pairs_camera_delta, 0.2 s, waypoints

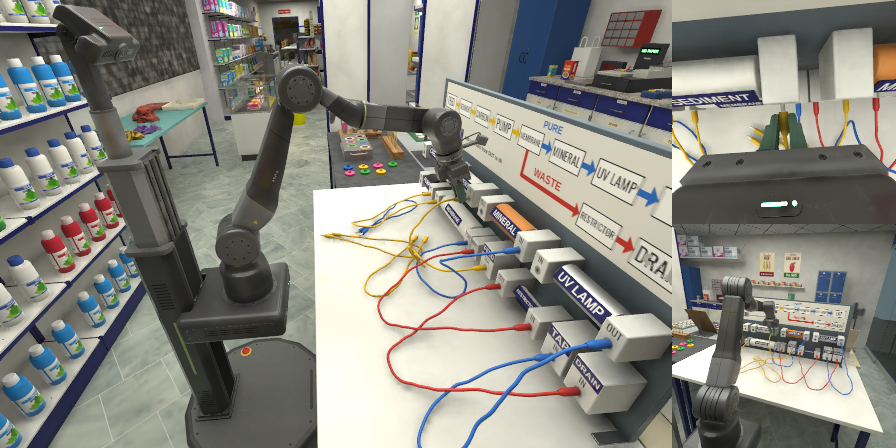R 356 -78 935, 39 78 49, 8 50 -86, 12. Base. Camera 635, -5 -86 -51

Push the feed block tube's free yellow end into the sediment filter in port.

position x=+10 y=+0 z=+0 rotation rx=+0.2 ry=+1.6 rz=-1.2 grip=-12 | base forward=+1 left=+0 turn_left=+0.0
